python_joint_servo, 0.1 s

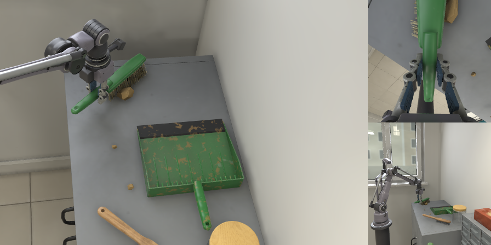R joints -40 26 116 0 90 -2, 380 318 58, 0 0 -100, 67 -74 0, 21. Camera 314 -529 1200, 20 53 -82, 98 -18 13
arm.servo_j([-0.697, 0.451, 2.024, -0.001, 1.567, -0.034])
arm.gripper.move(0.021)

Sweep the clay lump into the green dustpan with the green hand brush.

arm.servo_j([-0.601, 0.461, 2.023, -0.011, 1.560, -0.217])
arm.gripper.move(0.000)
